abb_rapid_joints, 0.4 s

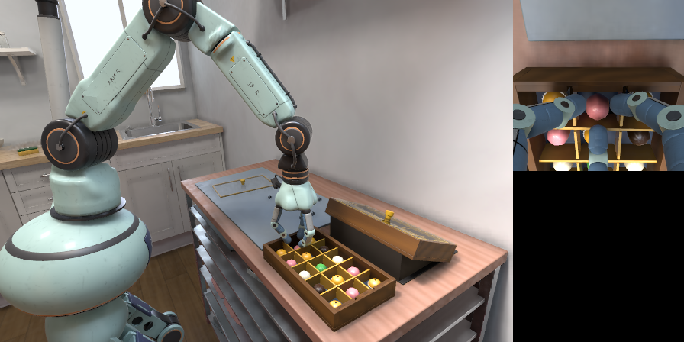R joints 37 35 104 8 36 -12, 375 -304 47, -1 1 -100, 85 -52 -1, 26, tips 0 -21 146, 18 10 147, -18 10 146. Torso joints 279. Base. Camera 28 -789 425, 44 84 -32, 87 -48 -8
MoveAbsJ [37.4,35.4,103.7,7.8,35.6,-12.3], vmax, fine, tool0;
g_MoveTo 25.5;
Set_thumb [0.0,-21.1,146.3];
Set_index [17.9,10.2,146.7];
Set_middle [-18.0,9.9,146.3];
Set_torso [279.2];
Set_base [0.0,0.0,0.0];

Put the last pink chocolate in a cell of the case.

MoveAbsJ [37.4,34.9,103.7,7.8,36.2,-12.2], vmax, fine, tool0;
g_MoveTo 33.6;
Set_thumb [0.0,-23.9,146.7];
Set_index [21.1,12.8,146.3];
Set_middle [-22.1,12.6,147.0];
